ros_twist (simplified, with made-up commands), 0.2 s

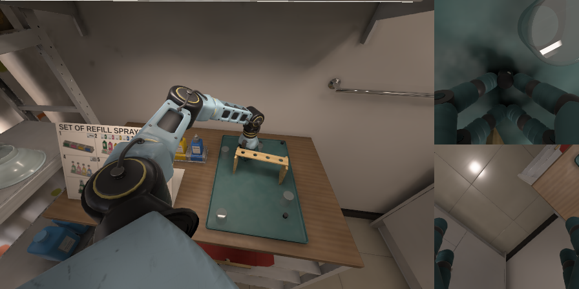R 536 -189 354, 0 0 -100, 0 100 0, 112, tips 19 -66 131, 19 66 131, -19 66 131, -19 -66 131. L 527 433 21, 0 0 -100, 29 -96 0, 13, tips 18 13 131, 19 -16 131, -19 -7 131, -19 7 131. Base. Head 55 43. Camera 102 69 605, 42 60 -68, 82 -58 0

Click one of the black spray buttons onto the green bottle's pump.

right_twist: {linear: {x: 0.000, y: 0.000, z: 0.000}, angular: {x: 0.00, y: 0.00, z: 0.00}}
right_gripper: {position: 0.112}
right_thumb: {thumb_x: 0.000, thumb_y: 0.000, thumb_z: 0.000}
right_index: {index_x: 0.000, index_y: 0.000, index_z: 0.000}
right_middle: {middle_x: 0.000, middle_y: 0.000, middle_z: 0.000}
right_ring: {ring_x: 0.000, ring_y: 0.000, ring_z: 0.000}
left_twist: {linear: {x: -0.001, y: 0.001, z: 0.002}, angular: {x: 0.00, y: 0.00, z: 0.00}}
left_gripper: {position: 0.000}
left_thumb: {thumb_x: 0.000, thumb_y: -0.009, thumb_z: -0.006}
left_index: {index_x: 0.000, index_y: 0.013, index_z: -0.006}
left_middle: {middle_x: 0.000, middle_y: 0.013, middle_z: -0.007}
left_ring: {ring_x: 0.000, ring_y: -0.013, ring_z: -0.007}
cmd_vel: {linear: {x: 0.000, y: 0.000}, angular: {z: 0.00}}
head: {pan: 0.00, tilt: 0.00}
